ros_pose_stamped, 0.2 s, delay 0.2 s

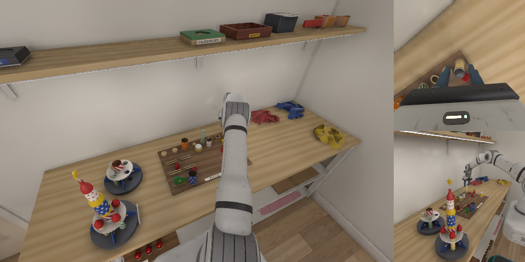R 702 -424 882, 15 -9 -98, -51 -86 0, 44. Camera 0 115 1586, 68 -31 -66, -42 -91 0
pose: {position: {x: 0.7024, y: -0.4242, z: 0.8821}, orientation: {x: 0.961, y: -0.261, z: 0.084, w: 0.023}}
gripper: {position: 0.0441}

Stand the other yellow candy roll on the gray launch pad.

pose: {position: {x: 0.7027, y: -0.4247, z: 0.8820}, orientation: {x: 0.961, y: -0.262, z: 0.084, w: 0.023}}
gripper: {position: 0.0181}
